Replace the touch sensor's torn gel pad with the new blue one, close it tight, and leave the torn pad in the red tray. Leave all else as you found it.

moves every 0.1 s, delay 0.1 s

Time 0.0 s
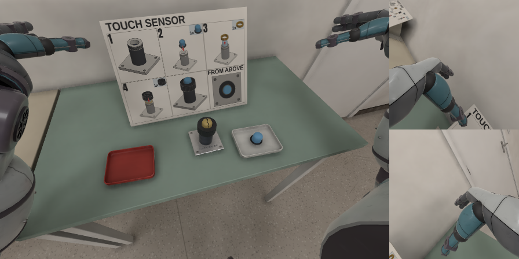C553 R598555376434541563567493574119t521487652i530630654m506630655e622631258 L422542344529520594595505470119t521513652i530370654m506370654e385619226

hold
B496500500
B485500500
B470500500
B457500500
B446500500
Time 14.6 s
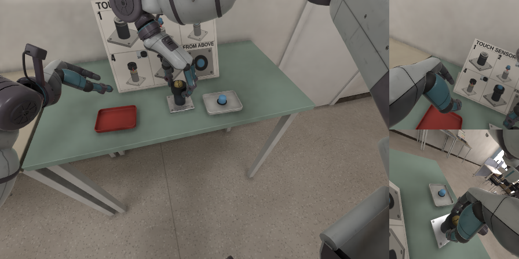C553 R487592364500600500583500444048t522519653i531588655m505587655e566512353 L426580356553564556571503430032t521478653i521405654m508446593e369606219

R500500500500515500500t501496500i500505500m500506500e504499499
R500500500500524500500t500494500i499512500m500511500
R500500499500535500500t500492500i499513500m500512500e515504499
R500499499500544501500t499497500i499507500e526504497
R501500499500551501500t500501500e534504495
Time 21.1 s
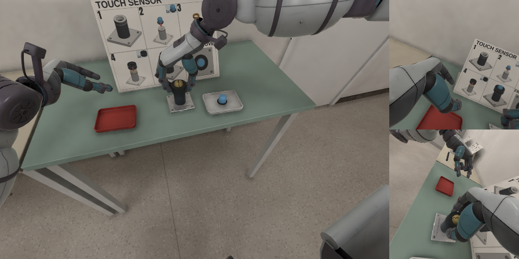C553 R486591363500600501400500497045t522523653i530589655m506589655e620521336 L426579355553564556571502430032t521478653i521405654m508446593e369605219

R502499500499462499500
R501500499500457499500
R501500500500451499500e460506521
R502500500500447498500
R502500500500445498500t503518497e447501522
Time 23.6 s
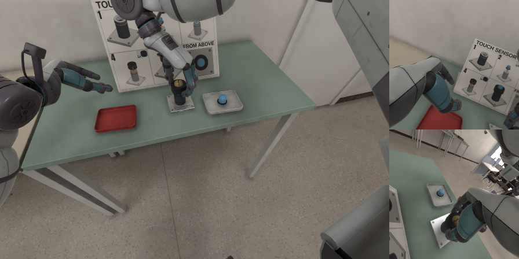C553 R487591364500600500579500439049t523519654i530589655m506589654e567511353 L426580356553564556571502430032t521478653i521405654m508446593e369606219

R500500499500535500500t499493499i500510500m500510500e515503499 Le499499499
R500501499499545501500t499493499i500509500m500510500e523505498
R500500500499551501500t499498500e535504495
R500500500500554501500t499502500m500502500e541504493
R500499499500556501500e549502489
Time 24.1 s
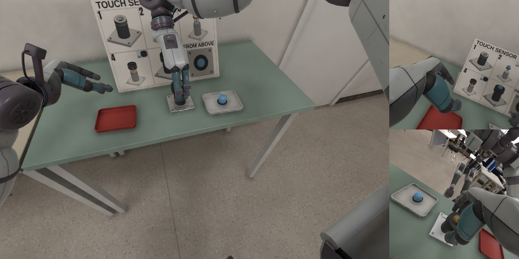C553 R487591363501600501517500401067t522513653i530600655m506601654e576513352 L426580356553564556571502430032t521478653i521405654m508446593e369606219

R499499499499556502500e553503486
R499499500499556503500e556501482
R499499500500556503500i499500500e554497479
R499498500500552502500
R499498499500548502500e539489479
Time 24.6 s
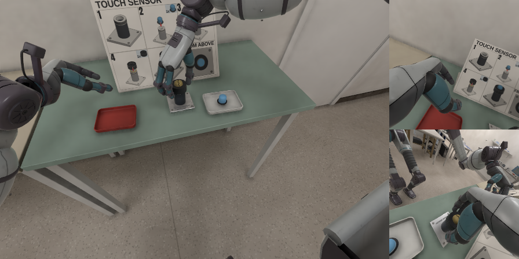C553 R486591363502600500425502434065t522515653i530600655m506601654e601511344 L426579355553564556571502430032t521478653i521405654m508446593e369605219

R498498500500542503500
R498498499501535503500e523482483
R499500499501531502500
R499499500501529501500e505472488
R499499500500527501500e502474490
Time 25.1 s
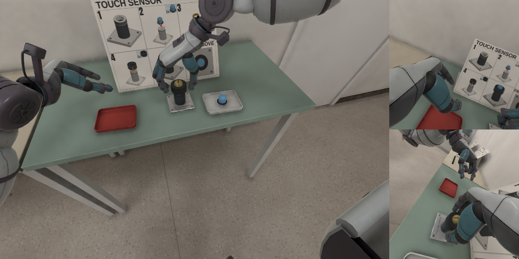C553 R486591363501600500400501498065t522515653i529600655m506601654e614503336 L426580356553564556571502430032t521478653i521405654m508446593e369606219

R499499499501525501500e503486493
R500500499501524501500e505498496
R500500500501524500500e506506499
R500500501500525500500e505515502
R499500501500529500500e503525506
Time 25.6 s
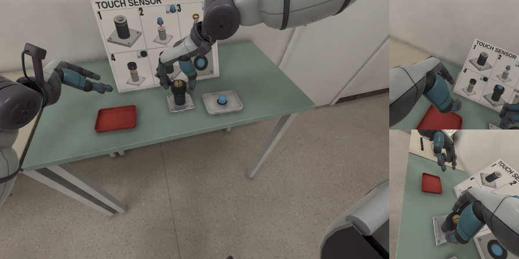C553 R485591363501600499410501543065t522515653i529600655m506601654e616498333 L426580356553564556571503430032t521478653i521405654m508446593e369605219

R499500501501532500500e499528509
R500499502502534500500e493530512
R500500501501539500500e484528516
R500500501501545500500
R499501501501550499500e453496523
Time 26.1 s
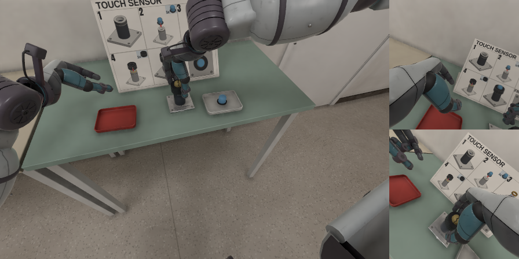C553 R486591364500600499454501589065t522515653i529600655m506601654e614512338 L426580356553564556571503430032t521478653i521405654m508446593e369605219

R499500501501553499500
R499500500500555498500e437487522
R500500500500555498500e436485518
R500499500500553498500e441487513
R501500499500548497500e450489509
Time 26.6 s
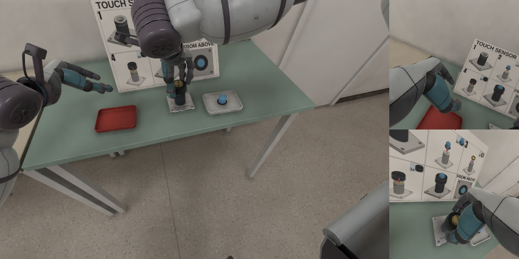C553 R486591365498600500548501588065t522515653i529600655m506601654e588508348 L426580356553564556571503430032t521478653i521405654m508446593e369605219

R501499500500540497500e458485504
R500499500500530498500e470484501
R500500499499518498500
R500499500499508499500e491495500
hold
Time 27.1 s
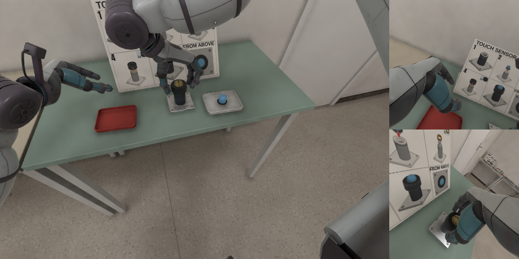C553 R486591364500600500588500548065t522515653i529600655m506601654e571503351 L426580356553564556571503430032t521478653i521405654m508446593e369606219

R500500500
hold
hold
Rt500501500
R500500500500498500500t500504500i500496500m500496500
R500500500500497500500t500508500i500493500m500493500
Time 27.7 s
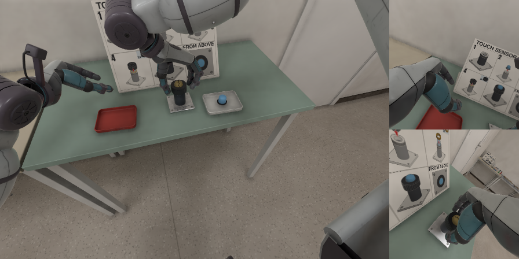C553 R486591364500600500588500548065t522515653i529600655m506600654e570503351 L426580356553564556571502430032t521478653i521405654m508446593e369606219

R500500500500497500500t500510500i500490500m500490500
R500500500500497500500t500511500i500489500m500489500
R500500500500496500500t499500500i501500500m500501500
R500500501500494500500t500505499i500499499m500503499
R500500500500486500500t500512498i500495498m500501499
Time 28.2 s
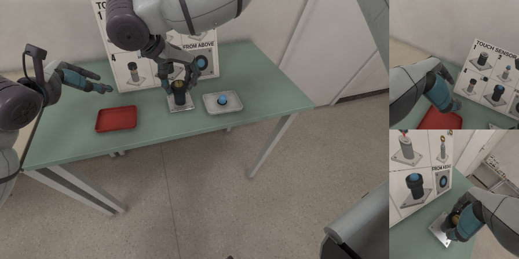C553 R486591364500600500584500554050t522521653i530591655m506592655e571502351 L426580356553564556571502430032t521478653i521405654m508446593e369606219

R500499500500476500500t501516497i500492498m500497499e517495496
R500499500501465500500
R500499500501455500500t500518497i500490498m500494499e539496491
R500498500500449501500i500489498e555513490
R501498500500446501500
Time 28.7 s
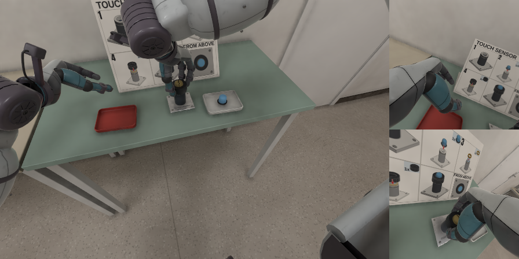C553 R486591364501600500540500592045t522524653i530589654m506590654e581500348 L426580356553564556571502430032t521478653i521405654m508446593e369605219

R501498500500445501500t501517497
R501498499501446501500e562515478
R501498499500451502500
R501498499500455502500e542511480
R501498500500459502500
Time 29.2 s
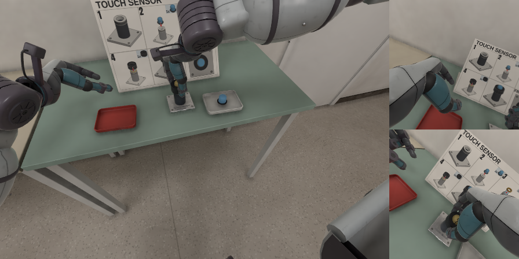C553 R485591364502600500449501586045t523524653i530589654m506590654e610509340 L426579356553564556571503430032t521478653i521405654m508446593e369605219

R501498500499464502500
R500498500499467502500e516504491
R500498500499468501500
R500498500500469501500
R500498500500470501500e503521502
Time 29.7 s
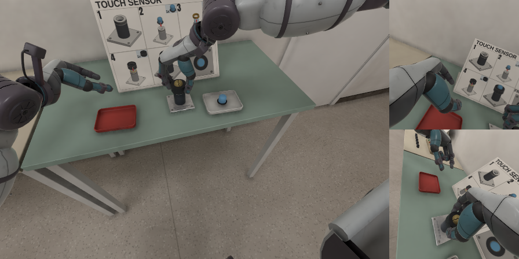C553 R486591363501600500408501538045t523524653i530589654m506590654e620512334 L426579356553564556571502430032t521478653i521405654m508446593e369605219

R500498501499470501500e501530505
R501498501499470500500e496531507 Le500500500
R501498500499468500500
R500498500499465500500
R500498500499462500500
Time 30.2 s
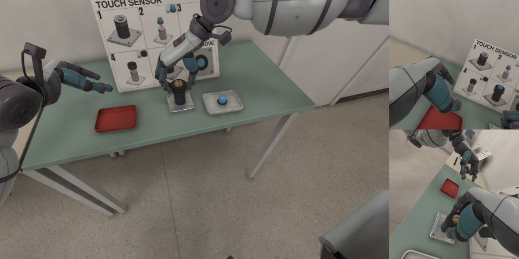C553 R486591363500600501402501482045t523525653i530590654m506590654e619524337 L426580356553564556571503430032t521478653i521405654m508446593e369605219

R501498500500456500500e468507518
R501498500500450499500
R501498500500447499500e451505523
R500498500499445498500e446502522
R500498500500444498500e443496520
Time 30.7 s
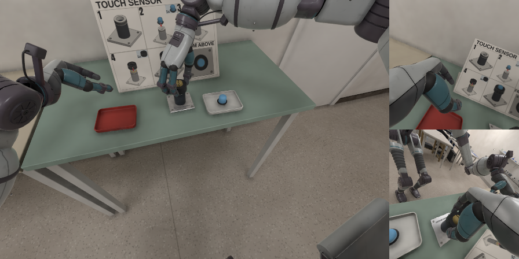C553 R487590363499600501450500414045t521525653i530589654m505591654e603529346 L426580355553564556571502430032t521478653i521405654m508446593e369605219

R500498499500444498500e445490516
R500498499501444498500e450488512
R500498500501444498500e454487509
R500498499501447498500e460469504
R500497499501452498500e465454500
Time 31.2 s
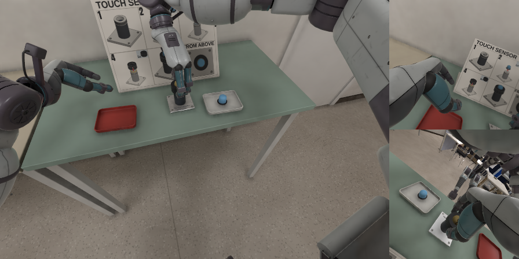C553 R487591364498600500547501412045t522524653i530588654m505589654e578525353 L426580356553564556571502430032t521478653i521405654m508446593e369605219

R500497499501461498500e474460497
R501497499501471498500
R501497499501484499500
R501497499501494499500
hold
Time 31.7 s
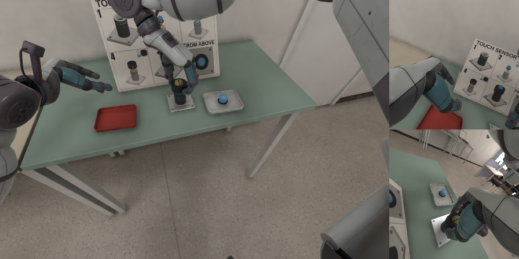C553 R487589364499600500585500447045t522523653i530588654m506589654e567511353 L426579355553564556571502430032t521478653i521405654m508446593e369605219

hold
hold
hold
R501500498500501500500t500511498i499495499m500498499
R501501498500502500500t500502500i500499500m500499500
R501501499500503500500t500499500i500501500m500501500
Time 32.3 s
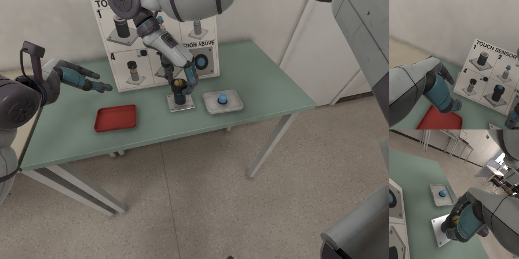C553 R487590364500600500585500447046t522522653i530588654m506589653e567511353 L426579355553564556571502430032t521478653i521405654m508446593e369605219

R501501499500503500500
R500501499499504500500i500502500m500502500
R500501499499507500500t501500500i500502500m500502500e501500500
R500501500500514500500t500498500i500504500m500504500
R500500499500523500500t500494500i500509501m500508501e508501499
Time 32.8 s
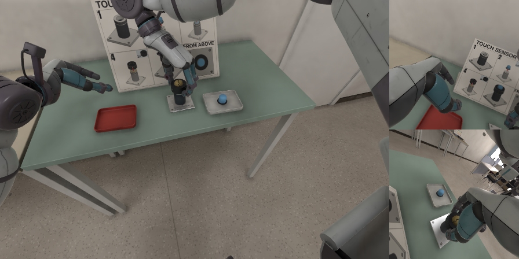C553 R487591364500600500579500439051t522520653i530590654m505591654e567512353 L426580356553564556571502430032t521478653i521405654m508446593e369606219

R501501499500535500500i500509501m500509501
R500500500500545500500t499497500e525505498
R500500500499551501500i500503500e534503495 Le500498499
R500499499499554502500
R500499499499556502500t500501500e549503489 Le499500500
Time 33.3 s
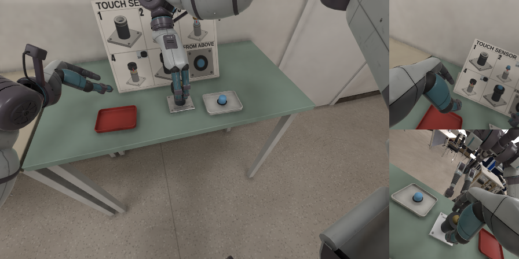C553 R487592363501600501516501401065t521514653i530600655m505600655e576514352 L426580356553564556571502430032t521478653i521405654m508446593e369606219

R500498500500556502500
R499498500500556502500e553497482
R499499499500555502500
R499498500500552503500e548494478
R499498500500549503500
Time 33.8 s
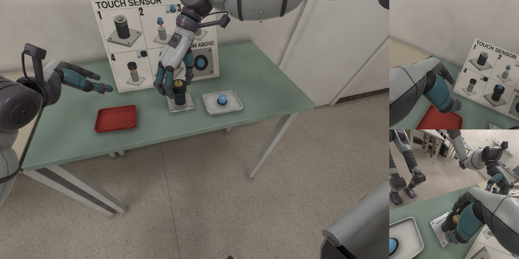C553 R486591363502600501425502434065t521515653i530600655m506601655e601513345 L426580356553564556571502430032t521478653i521405654m508446593e369605219

R499498500500542503500e530486481
R499498499500534503500
R499499499501530502500
R499499500501528501500
R499499500500527501500e507488492
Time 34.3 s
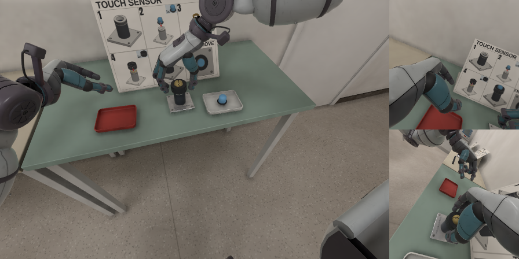C553 R486591363501600500400501497065t521515653i530600655m506601655e615506336 L426580356553564556571502430032t521478653i521405654m508446593e369605219

R499499500500527501500e509497494
R500500500501527500500e509507497
R500499500501526500500e506514500
R500500500501528500500e504521503
R500500501501532500500e500525506
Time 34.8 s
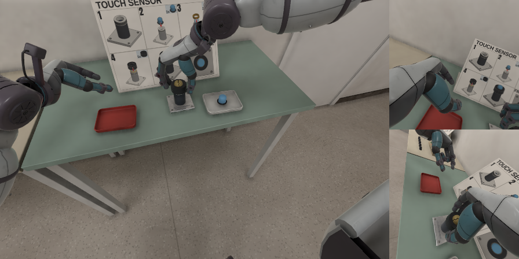C553 R485591363501600499411501545065t521515653i530600655m506601655e619506334 L426580356553564556571503430032t521478653i521405654m508446593e369605219

R499500502501535500500e494527510
R499499502501538500500e485527514
R500499502502543500500
R500500501501548499500
R499499501501552499500e448490524
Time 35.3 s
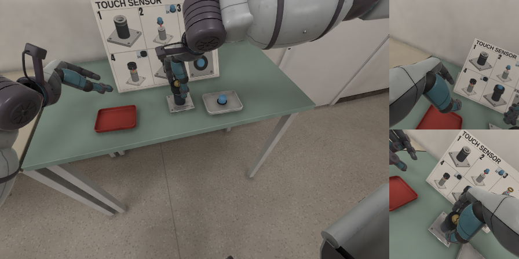C553 R486591364499600499462501593065t521515653i530600655m506601655e614518339 L426580356553564556571503430032t521478653i521405654m508446593e369605219

R499500501501554498500
R500500501501554498500e436484520
R501500500500553498500e440485516
R501499500500549497500e443474509 Le502501499
R500498500500545497500e448468504
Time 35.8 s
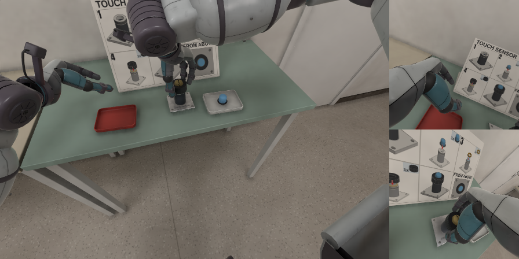C553 R486591364498600499555502583065t521515653i530600655m506601655e587513350 L426580356553564556571503430032t521478653i521405654m508446593e369606219

R500499499500536498500e461476501
R500498500500526498500e474480499
R501499500500514498500
hold
hold
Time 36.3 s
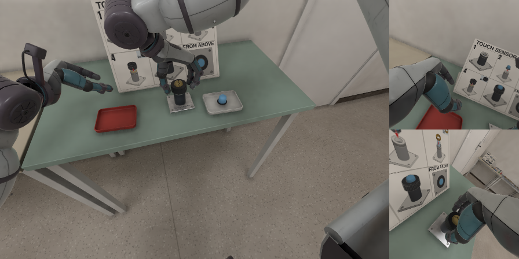C553 R486591364500600501588500548065t521515653i530600655m506601655e570502351 L426580356553564556571502430032t521478653i521405654m508446593e369606219

R500500501
hold
R500500500
Rt500502500i499498500m500498500
R500500500500498500500t500505500i499495500m500495500e500497499
R500500500500497500500t500509500i500492500m500491500e501497499
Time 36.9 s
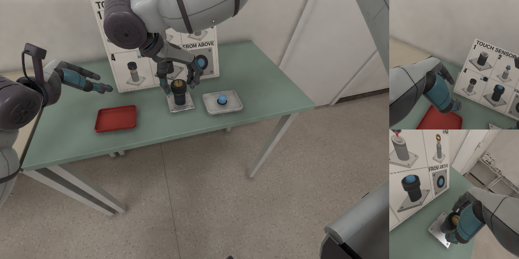C553 R486591364500600500588499548063t522516653i530599655m506600655e569502351 L426580356553564556571503430032t521478653i521405654m508446593e369606219

R500500500500497500500t500511500i500490500m500490500e502497499
R500500500500498500500t500499500m500490500
R500500500500496500500t500502499i500499499m500502499
R501500500500493500500t500509498i500498499m500502499
R500500500500486500500t501517497i500494498m500501498
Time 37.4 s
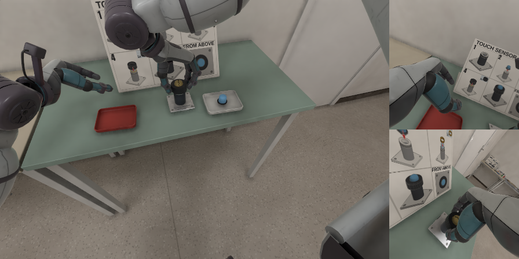C553 R486590364500600500584499554050t522520653i530590654m505591654e570500350 L426579356553564556571502430032t521478653i521405654m508446593e369606219

R500500500500477500500i500493498m500497499
R501499500500465500500t500518497i500490498m500495499e528496494
R500499500500455501500i500489499
R500499500500449501500e556515491
R501498500500446501500
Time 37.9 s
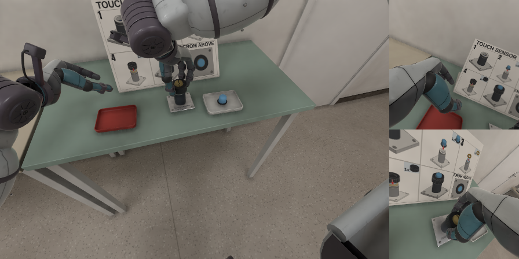C553 R486591364501600500540500592046t522524653i530589654m505590653e581500348 L426580356553564556571502430032t521478653i521405654m508446593e369606219

R501499500500445501500
R501498499501446501500e561516478
R501498499500451502500
R501498500500455502500e542512480
R501498500499459502500
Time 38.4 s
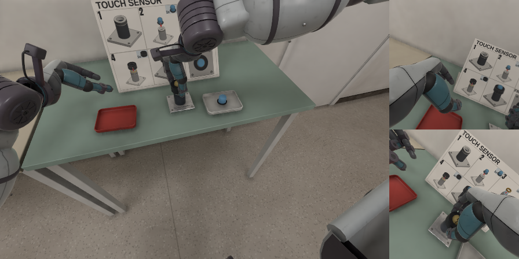C553 R485591364502600500449501586046t522524653i530589655m505590653e610509340 L426580356553564556571502430032t521478653i521405654m508446593e369606219

R500498500499463501500
R500499500499467501500e513502492
R500499500499469501500
R500498500499470501500e506508498
R500498501499470501500e504522502
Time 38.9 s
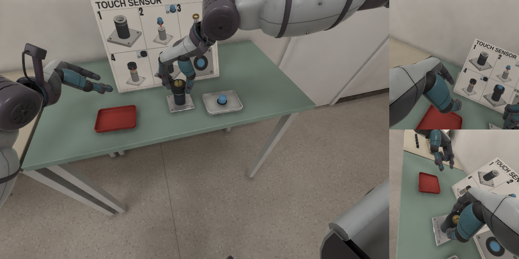C553 R485591363501600501408501539045t522524653i530589655m505590653e620511334 L426580356553564556571503430032t521478653i521405654m508446593e369606219

R500498501500470501500t502517497e500529505
R501498501500469500500e496530507 Le500500500
R501498500499467500500
R500499500499465500500
R500499500500463499500
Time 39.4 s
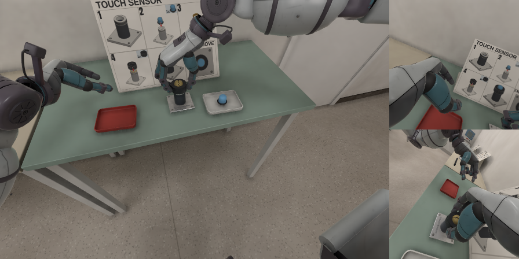C553 R486590363500600500402500482045t523524653i530590655m505590653e619524337 L426579356553564556571503430032t521478653i521405654m508446593e369606219

R501499500500457499500e466507519
R501499500499450499500
R501499500499446498500e451505523
R500499500500445498500e446500522
R500498500500444498500
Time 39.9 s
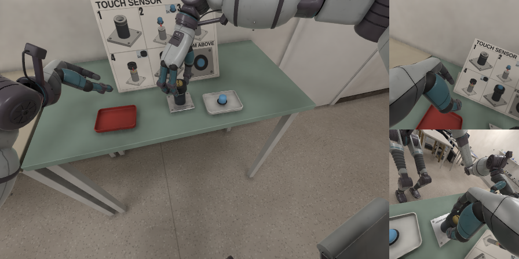C553 R487590363499600500450500413045t522524653i530590655m505590654e602528346 L426580355553564556571502430032t521478653i521405654m508446593e369605219

R500498500500444498500e445491516
R500500500500444498500e450488512
R500499500501444498500e453484509
R500499499501447497500e460470504
R499498499501452497500e464454500
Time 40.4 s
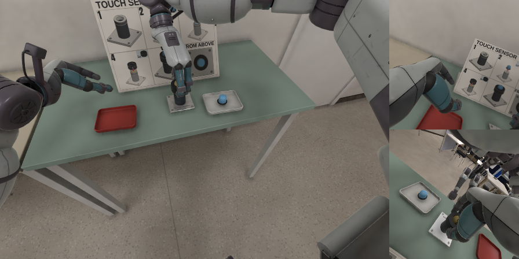C553 R487590364498600500547501412045t522524653i530589655m505590653e578525353 L426580356553564556571502430032t521478653i521405654m508446593e369606219

R500498499501462498500e475461497
R501498499501472499500
R501500500501483499500
hold
hold
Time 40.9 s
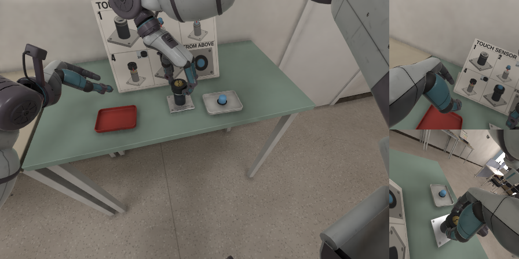C553 R487590364499600500585501448045t523523653i530589655m505589653e567512353 L426580356553564556571502430032t521478653i521405654m508446593e369606219

R501499498500500499500
hold
hold
R501496499
R501490499e502492498
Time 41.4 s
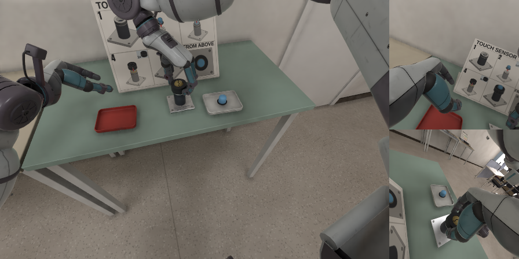C553 R487590364500600500585500448045t523523653i530589655m505589653e566512353 L426580356553564556571502430032t521478653i521405654m508446593e369606219

R501481499e500486497
R501475499e501479495
R508470499t502518497i499489497m501493499e508472492 L503499500
R519471499e520476491 L507500499
R534481499e533488492 L514499499
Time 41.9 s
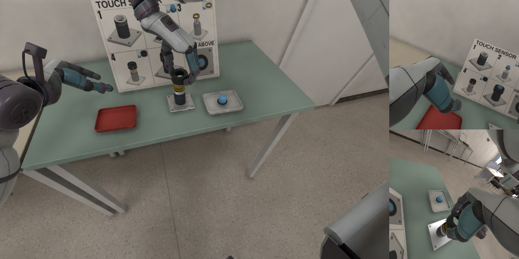C553 R490578364500600500585500448044t523525653i530588654m505590654e568502351 L427579356553564556571502430032t521478653i521405654m508446593e370606219

R546493498e544499492 L519499499
R551500498e548502490 L526500499
R550500498e548503488 L532499498
R549500497e546506487 L538498497
R550500496e547508485 L542498496
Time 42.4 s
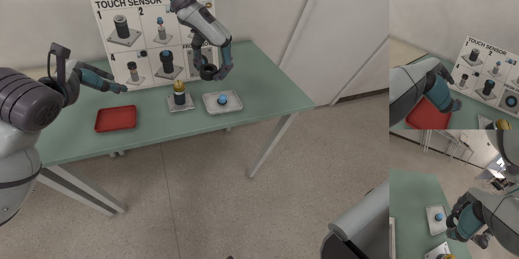C553 R513574362500600500585500448044t523524653i530588654m506590654e590500345 L440579354553564556571503430032t521478653i521405654m508446593e374609225

R550501497e546504482 L545498496
R549499498e541499480 L544497497
R545500498e538497479 L539498497
R538500497e531496481 L533498497
R530500498e524496484 L527499498
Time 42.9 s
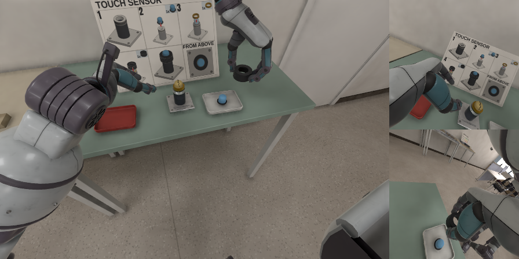C553 R539574361500600500585500448044t523524653i530588654m506590654e613502336 L462578352553564556572503430032t521478653i521405654m508446593e385613238

R522500499e517497488 L521499498
R512500499e508499494 L514500499
Re502498498 L508499500
Rt500518497 L504500500
hold
